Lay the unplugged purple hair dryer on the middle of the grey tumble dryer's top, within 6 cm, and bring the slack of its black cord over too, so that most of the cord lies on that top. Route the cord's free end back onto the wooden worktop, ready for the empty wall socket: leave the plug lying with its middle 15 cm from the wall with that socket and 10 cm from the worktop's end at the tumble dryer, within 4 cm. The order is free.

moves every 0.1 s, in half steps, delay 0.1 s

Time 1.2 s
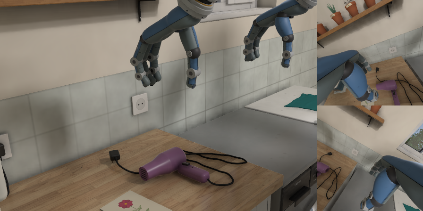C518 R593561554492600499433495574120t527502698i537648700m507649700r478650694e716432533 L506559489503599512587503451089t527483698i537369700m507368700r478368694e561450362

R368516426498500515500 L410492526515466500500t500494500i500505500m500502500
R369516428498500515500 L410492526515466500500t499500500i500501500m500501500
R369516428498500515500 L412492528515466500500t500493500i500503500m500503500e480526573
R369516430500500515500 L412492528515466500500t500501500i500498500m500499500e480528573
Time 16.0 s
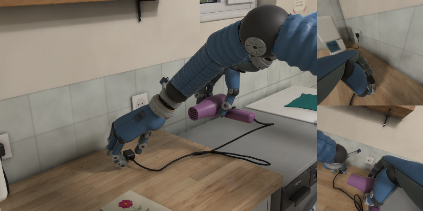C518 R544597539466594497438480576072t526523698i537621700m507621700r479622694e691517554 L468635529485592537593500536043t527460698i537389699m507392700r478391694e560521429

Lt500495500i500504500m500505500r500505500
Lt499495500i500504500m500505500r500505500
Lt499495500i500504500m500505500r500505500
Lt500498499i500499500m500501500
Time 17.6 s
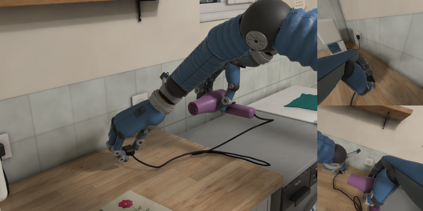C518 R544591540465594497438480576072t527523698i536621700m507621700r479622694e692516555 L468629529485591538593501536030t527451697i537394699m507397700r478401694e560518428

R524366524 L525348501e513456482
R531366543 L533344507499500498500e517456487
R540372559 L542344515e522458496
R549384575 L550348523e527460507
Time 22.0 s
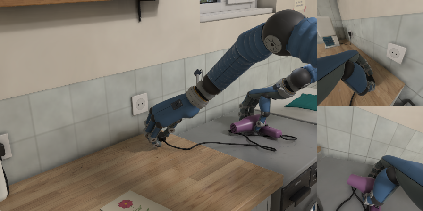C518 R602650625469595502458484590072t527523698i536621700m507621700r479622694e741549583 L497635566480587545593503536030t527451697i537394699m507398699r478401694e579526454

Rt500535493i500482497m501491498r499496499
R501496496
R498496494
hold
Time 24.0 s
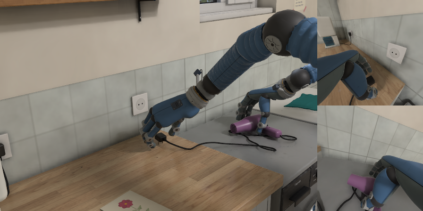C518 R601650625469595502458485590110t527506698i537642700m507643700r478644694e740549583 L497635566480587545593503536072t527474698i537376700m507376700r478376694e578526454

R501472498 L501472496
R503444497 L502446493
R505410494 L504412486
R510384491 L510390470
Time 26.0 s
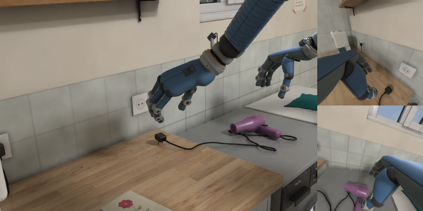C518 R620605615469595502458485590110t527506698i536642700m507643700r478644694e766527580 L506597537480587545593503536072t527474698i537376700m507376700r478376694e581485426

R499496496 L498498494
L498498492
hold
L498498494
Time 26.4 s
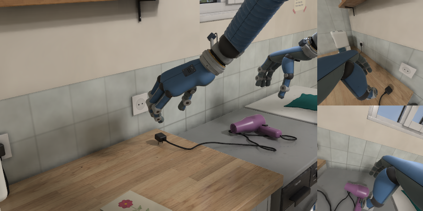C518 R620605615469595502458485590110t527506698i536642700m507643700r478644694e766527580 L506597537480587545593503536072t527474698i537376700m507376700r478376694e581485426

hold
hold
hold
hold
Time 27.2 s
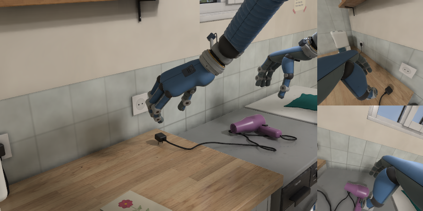C518 R620605615469595502458485590110t527506698i536642700m507643700r478644694e766527580 L506597537480587545593503536072t527474698i537376700m507376700r478376694e581485426

hold
hold
hold
hold
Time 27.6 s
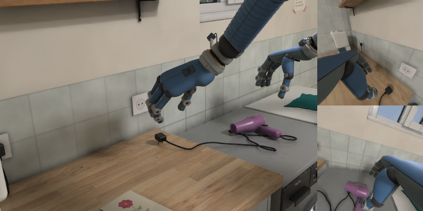C518 R620605615469595502458485590110t527506698i536642700m507643700r478644694e766527580 L506598537480587545593503536072t527474698i537376700m507376700r478376694e581485426

hold
hold
hold
hold
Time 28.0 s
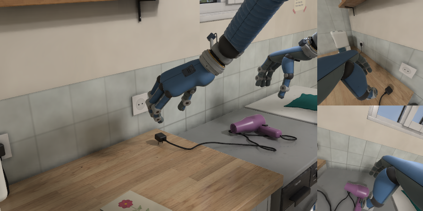C518 R620605615469595502458485590110t527506698i536642700m507643700r478644694e766527580 L506598537480587545593503536072t527474698i537376700m507376700r478376694e581485426

done
